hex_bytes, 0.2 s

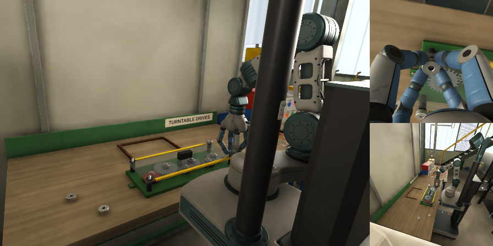R 213 368 845, 0 100 0, -100 0 1, 21, tips 0 -20 157, 20 0 157, 0 20 157, -21 0 157. Base. Camera 443, 2 30 96, 100 -6 0

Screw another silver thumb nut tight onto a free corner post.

7FD7FE80C8037FCD3AF5A800800800800800800800800800800800800800800800
